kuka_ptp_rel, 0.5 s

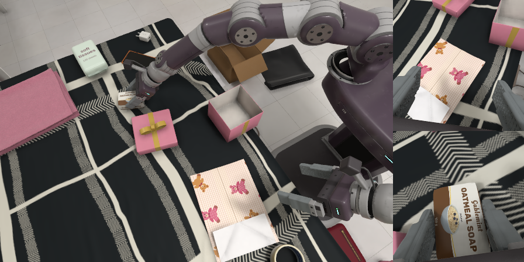R joints 35 76 11 48 78 10 92, 640 -556 585, 65 -26 -71, -38 -93 -1, 61. L joints -11 1 36 120 107 36 11, 403 -4 773, 36 -64 -68, -93 -27 -24, 94. Torso joints 473. Camera 664 13 1330, -20 -40 -90, -88 48 -1

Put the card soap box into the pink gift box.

R: PTP_REL {A1 -0.03, A2 -11.58, A3 10.06, A4 3.63, A5 4.04, A6 0.36, A7 -5.89}
R: GRIP(58.7)
L: PTP_REL {A1 0.03, A2 -0.04, A3 0.03, A4 0.03, A5 0.02, A6 0.03, A7 -0.06}
